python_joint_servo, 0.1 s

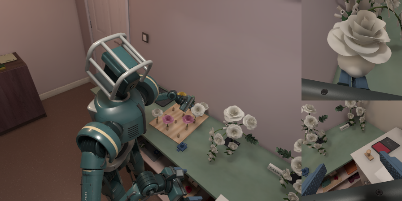R joints 25 48 -4 136 69 -75 6, 439 -176 412, 63 59 -51, 68 -73 0, 110. L joints -38 20 46 131 63 -44 -68, 350 454 258, 92 3 -39, -26 -70 -66, 4. Torso joints 483. Base. Camera 451 -627 1147, -31 73 -61, 92 40 2
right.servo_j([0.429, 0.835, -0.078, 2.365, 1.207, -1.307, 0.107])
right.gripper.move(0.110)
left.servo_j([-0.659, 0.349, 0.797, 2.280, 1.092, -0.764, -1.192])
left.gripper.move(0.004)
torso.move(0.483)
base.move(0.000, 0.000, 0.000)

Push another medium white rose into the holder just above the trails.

right.servo_j([0.431, 0.834, -0.080, 2.365, 1.205, -1.308, 0.108])
left.servo_j([-0.623, 0.369, 0.637, 2.239, 1.164, -0.552, -1.427])
left.gripper.move(0.000)
